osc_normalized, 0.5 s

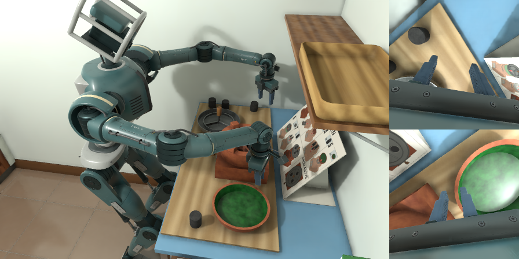R 611 -181 112, 10 -4 -99, -32 -95 0, 24. L 642 332 142, 10 8 -99, 67 -74 1, 62. Base. Camera 511 -897 876, -15 78 -61, 98 17 -2

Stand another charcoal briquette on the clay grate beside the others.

[0.000, 0.002, 0.000, 0.000, 0.000, 0.000, 0.56, 0.000, 0.000, 0.000, 0.000, 0.000, 0.000, -0.14, -0.147, -0.340, 0.000]
